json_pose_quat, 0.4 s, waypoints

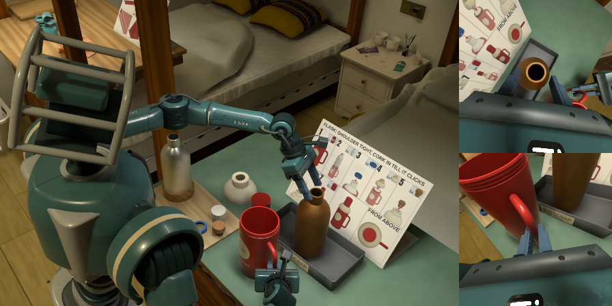R 405 -185 108, 58 64 -50, 75 -67 0, 12. L 587 -137 256, 18 -47 -86, -94 -35 0, 59. Base. Camera -194 -727 1156, 49 60 -63, 77 -63 0
{"right": {"position": [0.405, -0.185, 0.108], "rotation": [0.203, -0.791, -0.355, -0.455], "gripper": 0.012}, "left": {"position": [0.587, -0.137, 0.256], "rotation": [0.149, 0.793, -0.550, 0.215], "gripper": 0.059}, "base": [0.000, 0.000, 0.000]}

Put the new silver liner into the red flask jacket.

{"right": {"rotation": [0.200, -0.791, -0.356, -0.455], "gripper": 0.000}, "left": {"position": [0.560, -0.060, 0.299], "rotation": [0.127, 0.799, -0.559, 0.181], "gripper": 0.061}}
